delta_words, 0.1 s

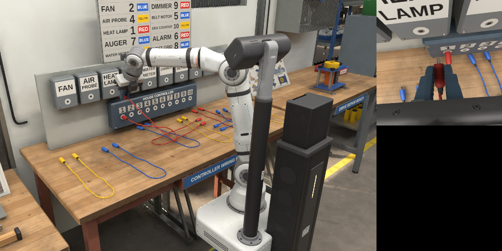R -272 451 1347, -35 83 43, 77 0 64, 14. Base. Camera 661, 0 40 92, 100 -1 0

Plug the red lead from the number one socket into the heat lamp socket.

R left 25 up 9 away 2 ccw 1 close 14 B500500500
